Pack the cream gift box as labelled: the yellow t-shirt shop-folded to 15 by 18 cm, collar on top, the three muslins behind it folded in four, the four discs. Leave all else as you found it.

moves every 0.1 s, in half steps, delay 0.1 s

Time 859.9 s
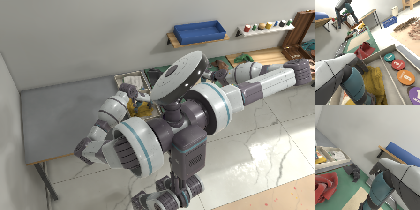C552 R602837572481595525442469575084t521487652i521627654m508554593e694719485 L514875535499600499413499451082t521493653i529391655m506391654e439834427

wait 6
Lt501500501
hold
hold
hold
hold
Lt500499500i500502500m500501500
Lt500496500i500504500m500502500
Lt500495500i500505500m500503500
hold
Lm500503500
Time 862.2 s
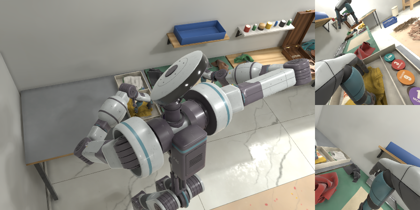C552 R602837572481595525442469575084t521487652i521627654m508554593e694719485 L513875535499600499413498451075t522490653i529396655m506394654e439834427

L494502498m500503500
L492502497
L492502497i500501500
L494500498
hold
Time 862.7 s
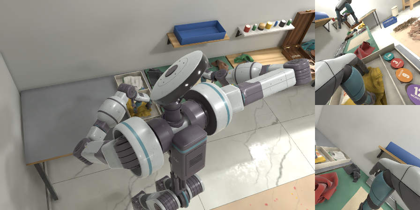C552 R602837572481595525442469575084t521487652i521627654m508554593e694719485 L512875534499600499413498451072t522489653i529397655m506396654e438834426

hold
L500502500t500499500m500501500
hold
hold
Li501501500
hold
Li500501500m500502500
hold
hold
Li500501500
hold
hold
Lt500499500
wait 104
Lm500501500
hold
hold
hold
hold
hold
hold
hold
hold
hold
hold
hold
hold
hold
hold
hold
hold
L500498500
L500494500
L498488500
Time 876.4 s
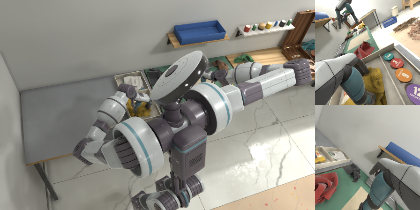C552 R602837572481595525442469575084t521487652i521627654m508554593e694719485 L512874534499600499413498451069t521488653i530399655m506398654e438834426

L500484500i500501500
L500478500m500501500
L502474500t500499500
L500470502t500502500i500495500m500496500
L500472500t500505500i500492500m500492500
